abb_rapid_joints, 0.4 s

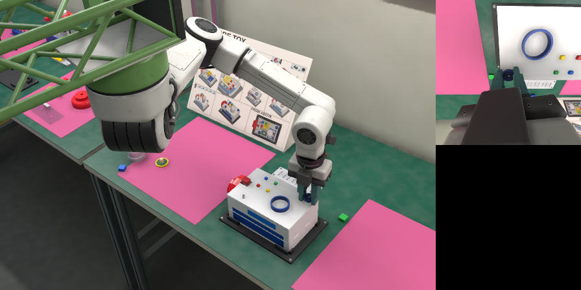R joints -43 85 118 104 -77 -64 93, 719 -55 110, 0 0 -100, -36 93 0, 23. Torso joints 536. Base. Camera 25 -686 1068, 43 64 -64, 78 -62 -8
MoveAbsJ [-42.6,84.9,118.0,104.1,-77.2,-64.3,93.2], vmax, fine, tool0;
g_MoveTo 23.1;
Set_torso [535.5];
Set_base [0.0,0.0,0.0];

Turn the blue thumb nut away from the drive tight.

MoveAbsJ [-40.6,88.2,121.2,104.1,-79.6,-60.3,141.3], vmax, fine, tool0;
g_MoveTo 12.1;
